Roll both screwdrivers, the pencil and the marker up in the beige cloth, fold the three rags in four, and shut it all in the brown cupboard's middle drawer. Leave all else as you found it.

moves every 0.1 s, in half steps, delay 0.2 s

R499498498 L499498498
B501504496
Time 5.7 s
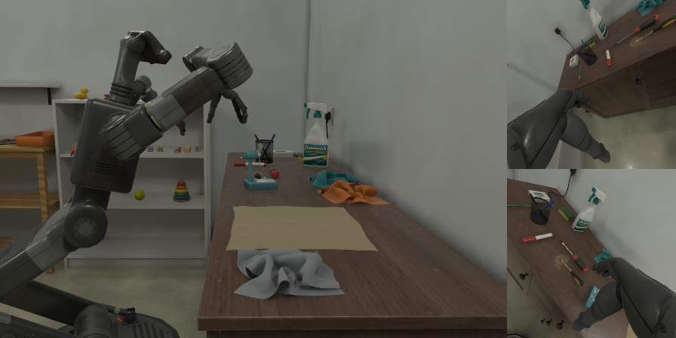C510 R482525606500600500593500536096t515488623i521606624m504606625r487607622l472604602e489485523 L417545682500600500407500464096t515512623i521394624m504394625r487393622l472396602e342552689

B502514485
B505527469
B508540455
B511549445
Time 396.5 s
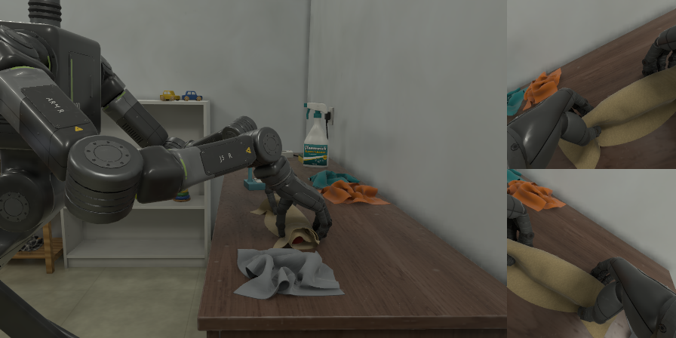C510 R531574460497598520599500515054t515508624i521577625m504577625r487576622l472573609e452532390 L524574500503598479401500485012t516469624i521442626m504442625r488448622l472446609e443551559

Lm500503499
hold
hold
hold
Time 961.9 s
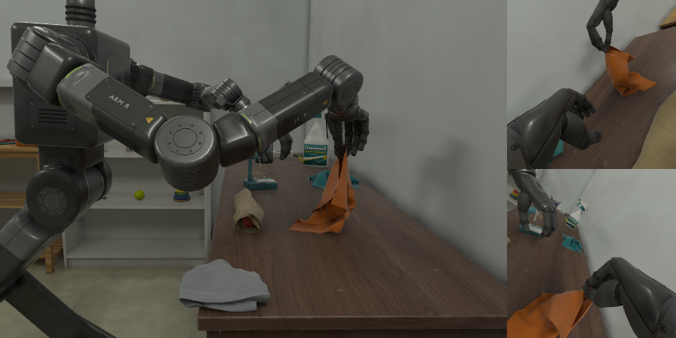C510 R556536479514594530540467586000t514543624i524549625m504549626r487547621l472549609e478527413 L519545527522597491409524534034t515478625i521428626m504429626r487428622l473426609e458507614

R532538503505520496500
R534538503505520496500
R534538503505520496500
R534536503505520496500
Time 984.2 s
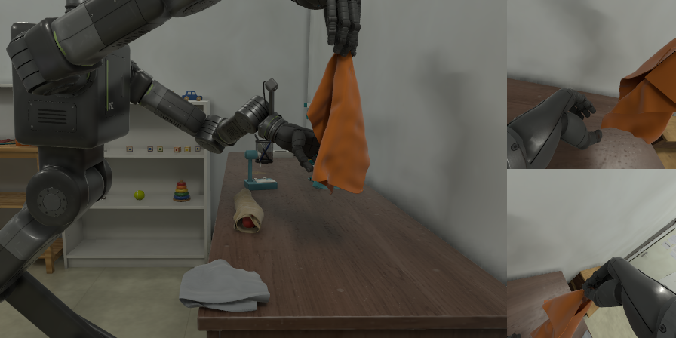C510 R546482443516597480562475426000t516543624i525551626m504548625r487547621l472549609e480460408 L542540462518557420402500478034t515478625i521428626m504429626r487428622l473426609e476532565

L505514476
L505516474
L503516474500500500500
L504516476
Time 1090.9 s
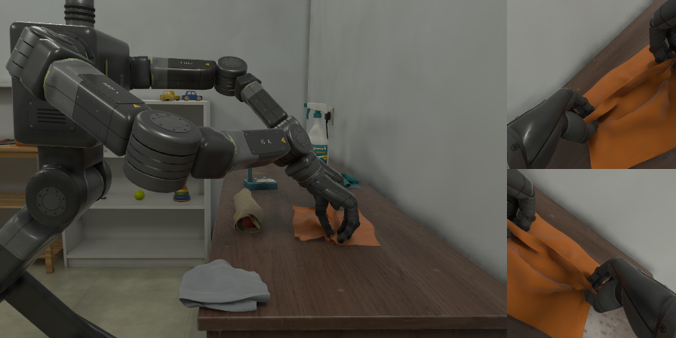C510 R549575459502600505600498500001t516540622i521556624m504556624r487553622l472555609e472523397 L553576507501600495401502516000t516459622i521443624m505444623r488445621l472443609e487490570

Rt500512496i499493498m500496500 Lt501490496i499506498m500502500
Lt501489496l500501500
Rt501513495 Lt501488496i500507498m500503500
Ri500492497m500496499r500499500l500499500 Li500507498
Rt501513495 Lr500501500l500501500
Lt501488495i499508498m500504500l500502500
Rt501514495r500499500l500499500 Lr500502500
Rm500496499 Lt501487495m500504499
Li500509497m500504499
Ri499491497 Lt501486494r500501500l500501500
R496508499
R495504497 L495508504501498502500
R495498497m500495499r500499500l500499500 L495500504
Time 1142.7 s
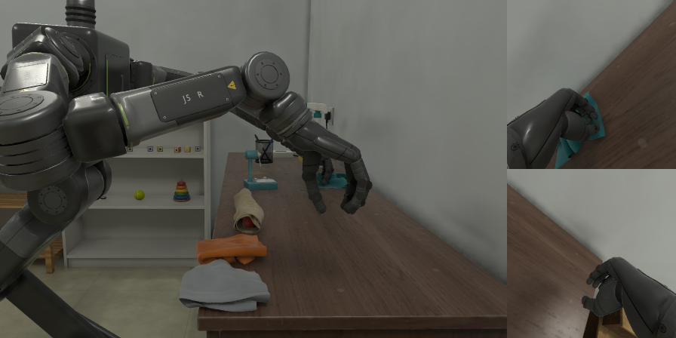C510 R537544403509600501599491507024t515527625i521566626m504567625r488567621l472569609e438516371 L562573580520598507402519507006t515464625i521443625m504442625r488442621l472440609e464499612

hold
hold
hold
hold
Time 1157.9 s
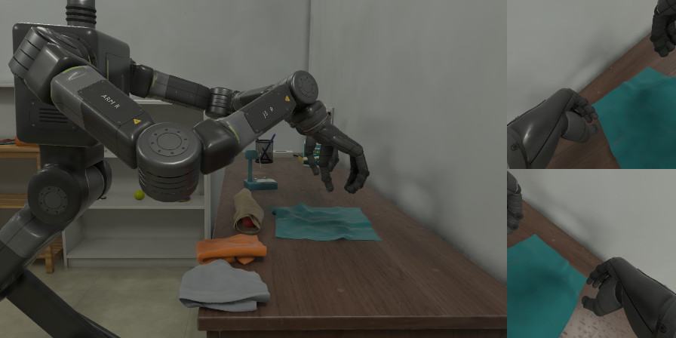C510 R551550462501600505600499508024t515527625i521566626m504567625r488567621l472569609e472529407 L550552515501600494400501509006t515464624i521443625m504442625r488442621l472440609e479510585

Le511432503
Le510434499
Le509434495
Le506436492
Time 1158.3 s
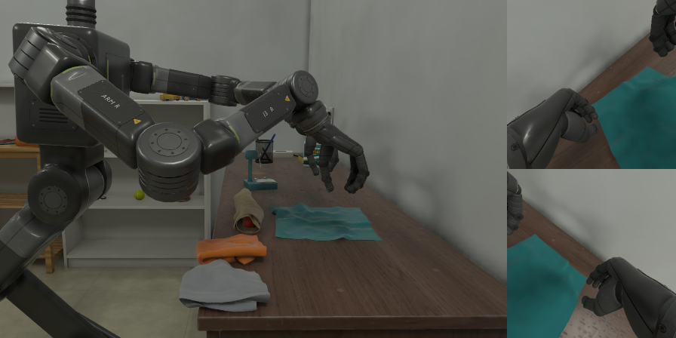C510 R551550462501600505600499508024t515527625i521566626m504567625r488567621l472569609e472529407 L549552515501600494400501509006t515464624i521443625m504442625r488442621l472440609e481498587

Le505434488
Le504436484
hold
L499496502
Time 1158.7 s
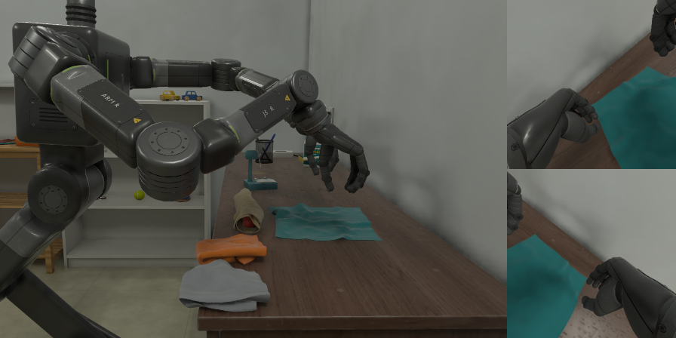C510 R551550462501600505600499508024t515527625i521566626m504567625r488567621l472569609e471528407 L549552515501600494400501509006t515464624i521443625m504442625r488442621l472440609e482485585

hold
hold
hold
Rt500499500 L498498501t500501500i500499500m500499500r500499500l500499500
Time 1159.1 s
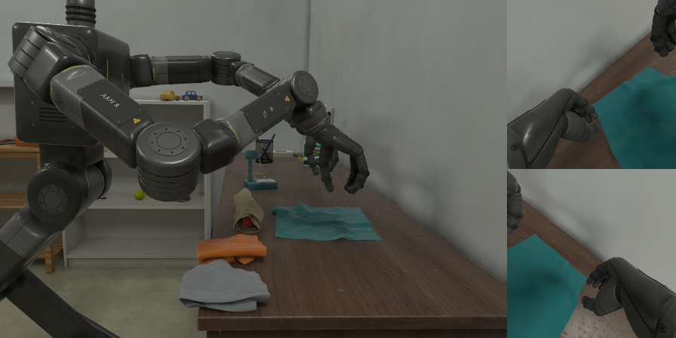C510 R551550462501600505600499508024t515527625i521566626m504567625r488567621l472569609e471528407 L549552515501600494400501509006t515464624i521443625m504442625r488442621l472440609e482483584

R498500501t500494500i500506500m500506501r500506500l500506500 L498500501t500507500i500493500m500493500r500493500l500493500
R496502501t500488500i500512500m500511501r500511500l500511500 L498502501t500512500i500487500m500488500r500491500l500492500
R494508502501502502500t500484500i500516500m500516500r500513501l500516500 L496506499t500516500i500483500m500486500r500486500l499486500
R492510502t500482500i500517500m500517500r500515501l500516499 L495510497500502500500t500518500i500482500m500485500r500484500l500485500
R490516503500504500500r500513500l500511499 L495514497t500518500i500483500m500483500r500481500l499480500
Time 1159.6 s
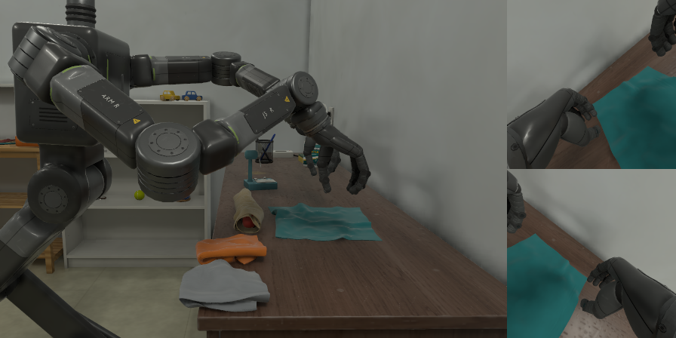C510 R550551463500600505600499507051t515514625i521580626m504580625r488579622l472583610e471529407 L549553515501600494400501509034t515477624i521428625m504429625r488430622l472428610e482484584

R488518503 L495516497500502500500t500516500i500486500m500484500r500485500l501485499
R488520503500502500500l500502500 L494516500500502500500i500491500r500489500l501492499
R488518503500502500500 L493516498l501496499
R488520503500504500500 L495516497500504500500l500498500
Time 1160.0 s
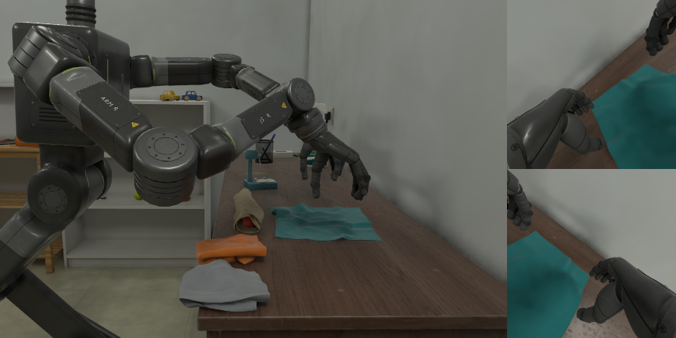C510 R549555463501600505600499506070t515504625i521589626m504589626r488590622l472591608e470531407 L549556514500600494401501511068t515495624i521411625m504412625r487412622l472411609e482486584

R488520503500504500500 L495516497l500498499
R488520503500504500500 L496518499l500499500
R489520505 L493518498500502500500e503504495
R489520505500504500500 L495518497
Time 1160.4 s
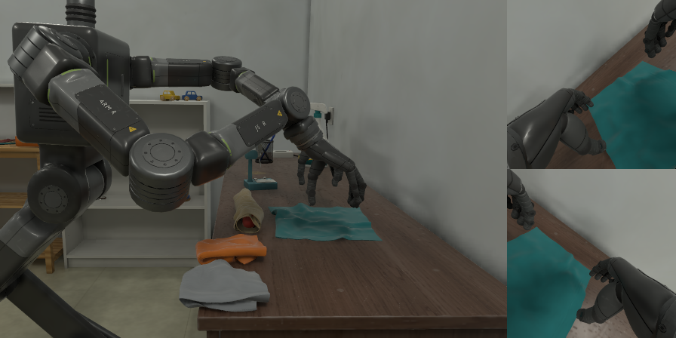C510 R547559463501600505600499503070t515504625i521589626m504589626r488590622l472590609e468533407 L548559514500600494401501513070t515496624i521411625m504411625r487410622l472409608e483488584

R490520503 L495516497501502498500
R492518502 L496516499499502498500
R492520502 L496518499
R492520502 L496520501
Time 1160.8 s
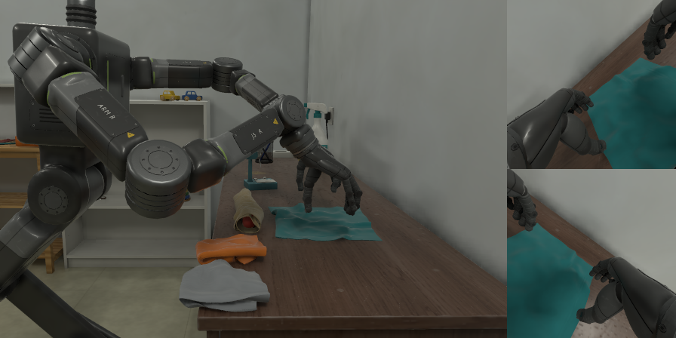C510 R545563464501600505600499502070t515504625i521589626m504589626r488590622l472590609e467536407 L547564513501600495401501514070t515496624i521411625m504411625r487410622l472408608e483489583

R494522502 L496522499
R494522502 L496522499
R494522502 L496520499
R494520502 L496520499
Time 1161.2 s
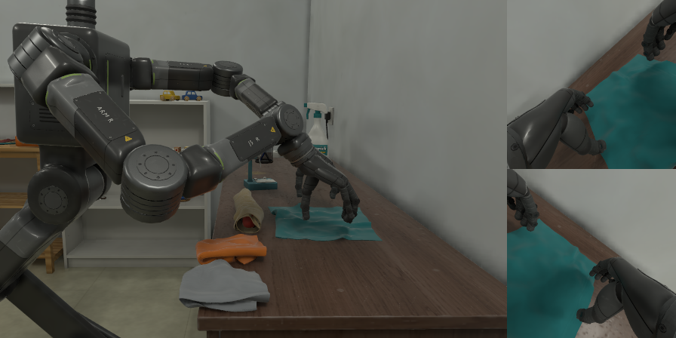C510 R545568464501600505600499502070t515504625i521589626m504589626r488590622l472590609e465538407 L547568513501600494401501514070t515496624i521411625m504411625r487410622l472408608e483492583

R494520502 L496522499
R494518502 L498520501
R496516501 L498516501
R496512501 L498510501
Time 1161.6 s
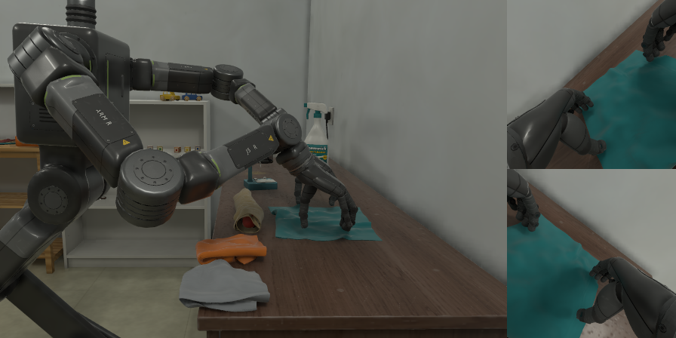C510 R544572464501600505600499502070t515504625i521589626m504589626r488590622l472590609e463539407 L547572513501600494401501514070t515496624i521411625m504411625r487410622l472408608e483495582

R498506501 L498506501
R498502501 L498502501
hold
hold
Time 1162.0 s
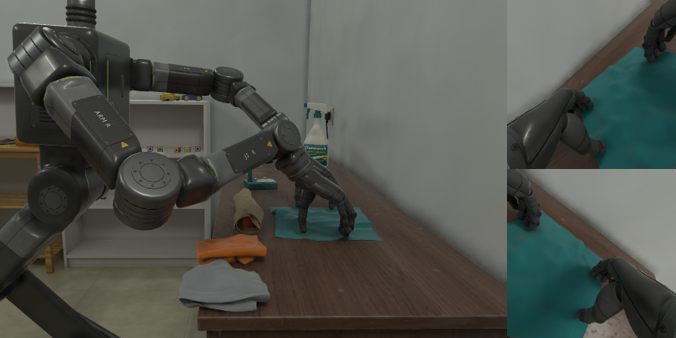C510 R544574464501600505600499502070t515504625i521589626m504589626r488590622l472590609e463540407 L547574513501600494401501514070t515496624i521411625m504411625r487410622l472408608e483496582

hold
R498498501 L498498501
R498502501 L498502501
R498506501 L498506501
R498508501 L498508501
R499508502 L498508501
R499510502 L498510501
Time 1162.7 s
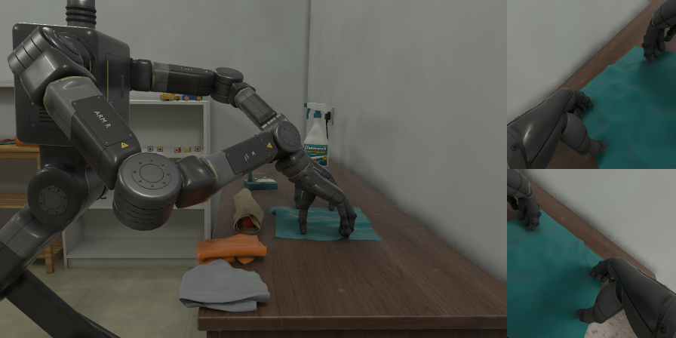C510 R544575464501600505600499502070t515504625i521589626m504589625r488590622l472590609e462541407 L547575512501600494401501514070t515496624i521411625m504411625r487410622l472408608e483497582

hold
R498510501 Lt501499500m500499500
hold
R496510501t500501500m501502501
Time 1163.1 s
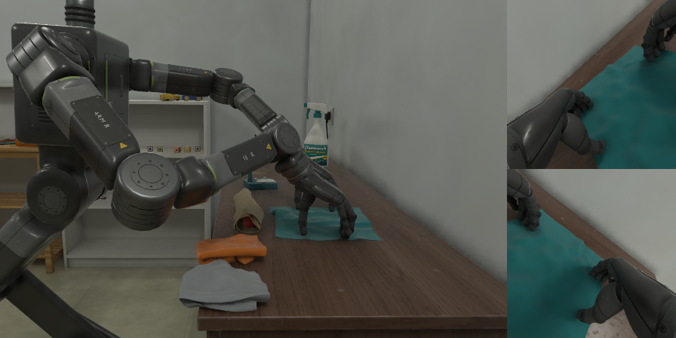C510 R544575464501600505600498502070t515503625i521589626m504588625r488590622l472590609e463541407 L547575512501600494401502514070t514497624i521411625m504411625r487410622l472408608e483497581

Lt501498501m500499501
Rt501502500
Lm500498501
R498510501501500502500
Lt502498500
hold
Rm500502501
Rt500504500i500499500m500498500r500497500l500498500 Lt501497500i500503500m500502500r500503500l500505501
R496508501t500506500i500497500m500495500r500495500l500496500 L496510501t501495500i500505500m500505500r500505500l500507501
R494510502l500497500 L494510502
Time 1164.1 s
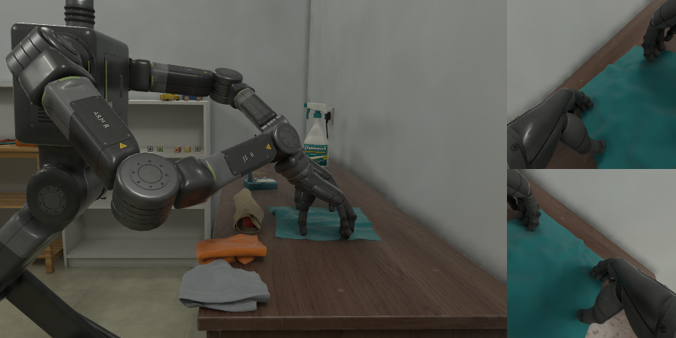C510 R544575464502600505600498501069t515504624i521588626m504588625r488589622l473588610e462541407 L547575512501600494401502514069t514496624i521412625m504411625r487412622l472411609e483497581

R492508502t500506500i500497499m500495500r500495500 L492510502t501494500i500505500m500505500r500505500l500505500
R492510500t500506500i500496499m500495500r500495500 Lt501494500i500505500m500505500r500505500l500504500
R492510500i500496500r500495500l499503498 L492510502t501494500i500505500m500505500r500505500l500504500
Rt501506500i500494500m500495500r500495500l499508498 L492508502t501494500i500505500m500505500r500505500l500504500
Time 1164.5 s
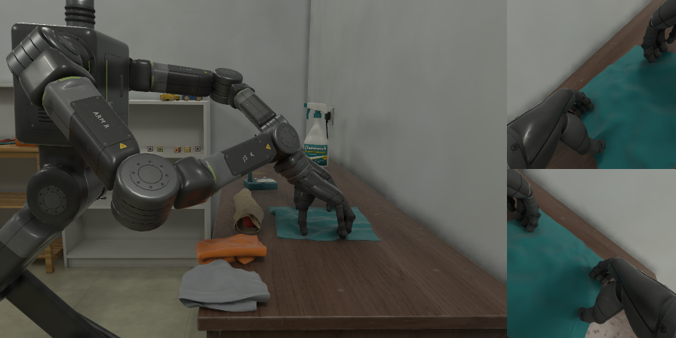C510 R543575465501600506600499501062t514508624i521584625m504584625r488583622l473583611e462541407 L546575512501600494401502514062t514494624i521418625m504416625r488417622l472418609e483497582

R494510500t501506500i500494500r500495500 L492508502t501493500i500505500m500505500r500505500l500504500
R492510500i500495500m500496500r500495500 L494510502i500505500r500505500l500504500
Rt501506500i500495500m500496500r500495500 L494510502t501494501i500505500m500504501r500505500l500504500
R492508500m500496501r500495500 L494510502t501493501i500505500m500504501r500505500l500504500
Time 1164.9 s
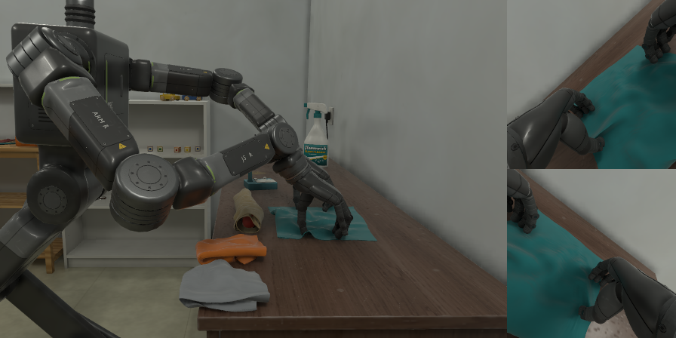C510 R542575465501600506600499502053t514511624i521578625m504580624r488577622l472590609e462541407 L545575513501600494401502514053t514491624i521424625m504421625r488424622l472423609e483497582

R494510500t501505500i500496500m500496501r500495500 L492510502i500505500m500505500r500505500l500505500
R494510500t501505501i500496501m500496501r500495500 L493510504t501494500i500505500m500505500r500505500l500505500
R492510500t501505500i500496500m500496500r500495500 L493510504t501494500i500505500m500505500r500505500l500505500
R491510498i500495500m500496500r500495500 Lt501494500i500505500m500505500r500505500l500505500
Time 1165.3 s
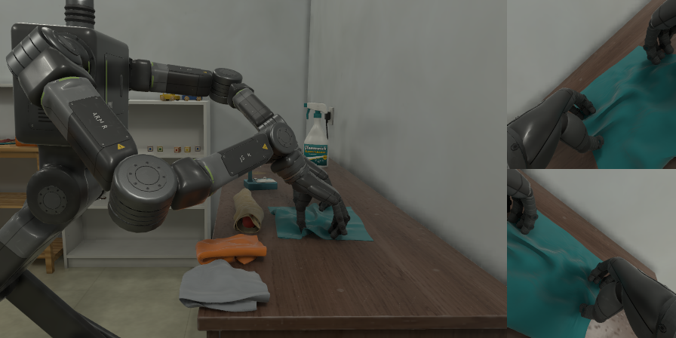C510 R542575465501600506600499502045t514514624i521573625m504576625r488571622l472591609e461541406 L544575513500600494401501514044t514487625i521430625m504426625r488430622l472428609e483497583

Rt501505500i500494500m500496500r500495500 L494508502t501494500i500505500m500505500r500505500l500505500
R494510500i500495500m500496500r500495500 L494510502t501493500i500506500m500505500r500505500l500506500
R494510500t500504501i500494500m500496501r500495500 L495510504t501493500i500506500m500505500r500505500l500506500
R492510500t501504501i500494500m500496501r500495500 L495508504t501493500i500506500m500505500r500505500l501506500
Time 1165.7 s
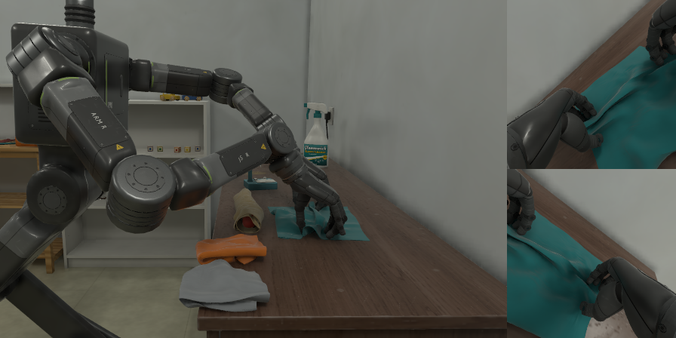C510 R541575465501600506600499502036t514518624i521566626m504572625r488564622l472591609e461541406 L543575513500600494401501514034t514484625i521437626m504432625r488436622l472435609e483497583

R493510498t501505500i500494500m500496501r500495500 L495510504t501492500i500506500m500505500r500505500l501506500
R493510498t501506500i500494500m500495500r500495500 L494508502t501492500i500506500m500505500r500505500l500506500
R494510500t501506500i500494500m500495500r500495500 Lt501495500i500506500m500505500r500505500l500506500
R494510500t500506500i500494500m500495500r500495500 L495510504t501498500i500506500m500505500r500505500l500506500
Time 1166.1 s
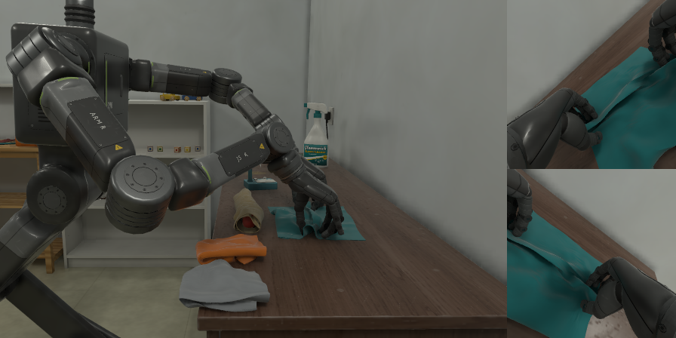C510 R540575465501600506600499502025t515522625i521558626m504566625r488558622l472591609e460542406 L542575513500600494401501514022t514478625i521445626m504439625r488443622l472443610e482497584

R494510500t500507499i500493499m500495500r500494500 Li500507499m500505500r500505500l500506500
R494510500t501507499i500493499m500495500r500494500 L494510502i500506498m500505500r500506500l500505500
R494510500i500494499m500495500r500494500 L494508502m500505500r500506500
R493510498t501505500i500496499m500496500r500495499 L492510502t501500500m500505500
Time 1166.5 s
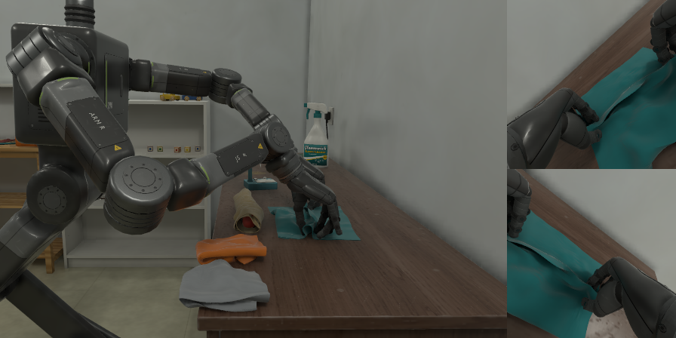C510 R539575465501600506600499502014t514527624i521551625m504560625r488552622l472591609e460542405 L542575513501600494401501514014t514477625i521452625m504444625r487449622l472450610e482497584

Rt500504500i500497499m499496500 Lm500505500
Rt500504500m499496500 Lm500505500
Rt500505500m500496501 Lm500505500
Rt500505500m500496501 Lt501492500i500498501m499500500
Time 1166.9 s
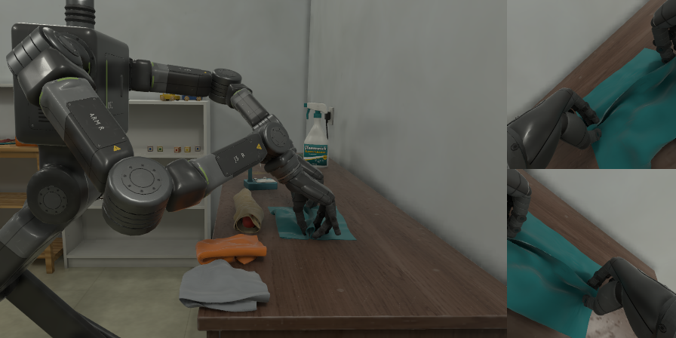C510 R538575465501600506600499501006t515531624i521548625m504555625r488547621l472591609e460542405 L541575513501600494401502514009t515476624i521453624m504450625r488453622l472451610e482497585

Rt500500499m500496501 Lt501487498i500501500m500500499
Rt500499500m500495500 Lt501482497i499504499m500501499
Rt500502499i500501500m500499500 Li499505498m500503498
Rt500507499i500499500m500501500 Lm500504499
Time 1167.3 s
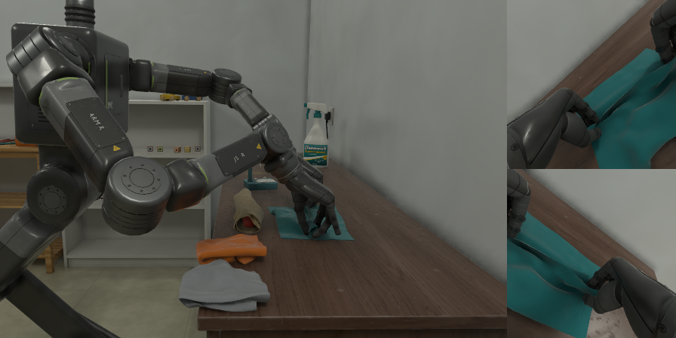C510 R539575465501600506600499501001t515532624i521548625m504548625r488547621l472591609e460542405 L541575513501600494401502514004t516470624i521454624m504450625r488453622l472451610e482497585

Rt501511497i500497499m500501499 Lt500488497i500504498m500504499
Rt501512497
R498508501i499495498m500499500
hold
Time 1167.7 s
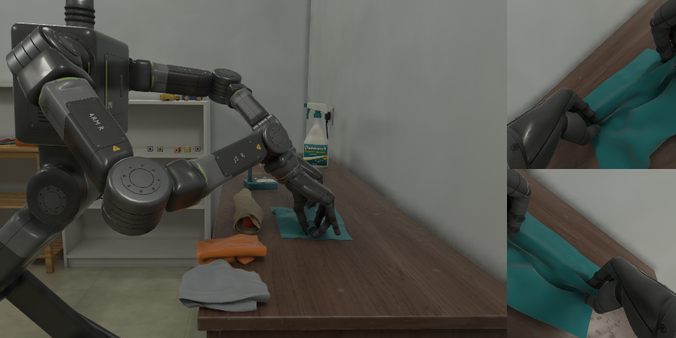C510 R538575465501600506600499501000t515535624i521549625m504549624r488547621l472591609e460542405 L541575513501600494401502514001t516468624i521453624m504452625r488453622l472451610e482498585

hold
Rt501515495i499492497m500498499l500499500 Lt500483495i499508497m501504498
Rt502518494i499490496m500497499 Lt501480493i498510496m501505498
Rt502518493i499489495l500499500 Lt501480493
Rt502518493m501496498l500498501 Lt501479493i498511495m500506498
R498508499
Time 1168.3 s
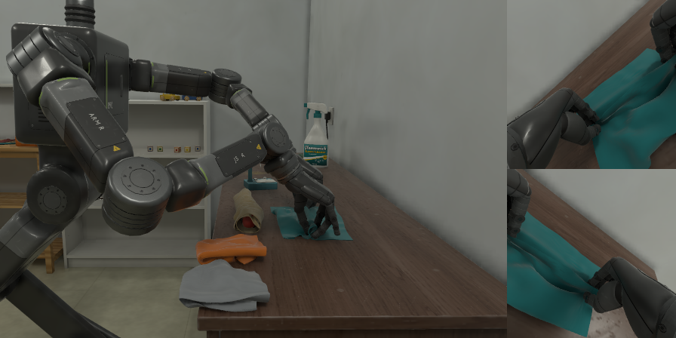C510 R538575465501600506600499501000t515536624i520550625m504549624r488547621l472589609e460542405 L541575513501600494401502515000t516468624i520453625m504452625r488453622l472451610e482498585

Rt502518493
Rl500501500 Lt502478492
hold
hold
